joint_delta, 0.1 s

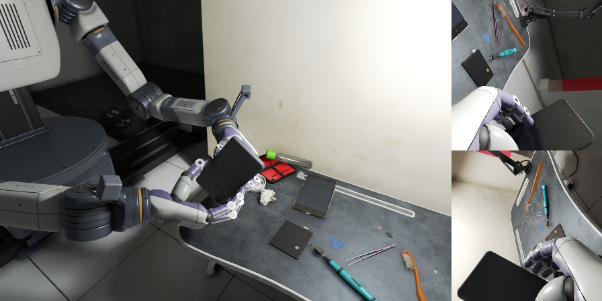R joints 39 4 -30 59 -93 33 -124, 710 75 394, 9 98 18, 84 2 -54, 68, tips 15 5 125, 21 89 126, 4 88 125, -12 89 122, -27 89 109. L joints 27 13 -9 74 81 -44 57, 704 111 397, 25 -95 19, -84 -12 52, 49, tips 17 -15 125, 21 -71 124, 3 -88 126, -13 -86 122, -27 -78 109. Torso joints 154. Camera 931 -235 692, -48 70 -53, 82 57 0

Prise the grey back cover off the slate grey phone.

R500500500500499500501485t500511500i500491500m500488500r500488500l499490500 L500500500500500500500485t500486498i500500500m501510499r500503500
